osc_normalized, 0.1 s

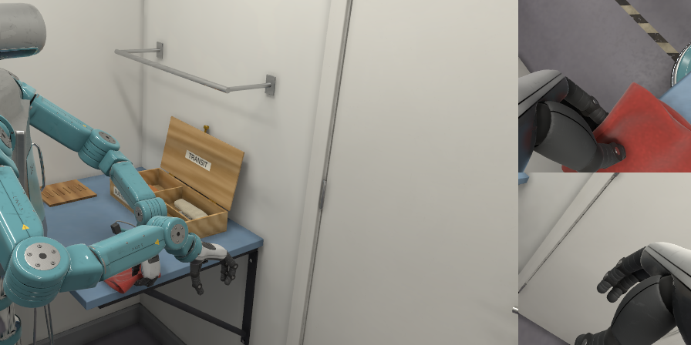R 515 -299 962, 16 6 -99, 94 31 17, 52, tips 15 13 124, 21 80 125, 4 80 125. L 380 -22 819, -24 56 -79, -31 73 61, 5, tips 15 -33 124, 21 -55 126, 4 -50 126. Base. Camera 191 -1362 1675, 34 87 -36, 94 -33 9

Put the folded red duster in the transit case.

[0.000, 0.000, 0.000, 0.000, 0.000, 0.000, -0.09, 0.000, 0.000, 0.000, 0.000, 0.000, 0.000, 0.000, 0.000, 0.000, 0.001, -0.004, 0.000, 0.000, 0.000, 0.000, 1.00, 0.000, -0.008, 0.000, 0.000, 0.014, -0.003, 0.000, 0.000, 0.000, 0.000, 0.000, 0.000]
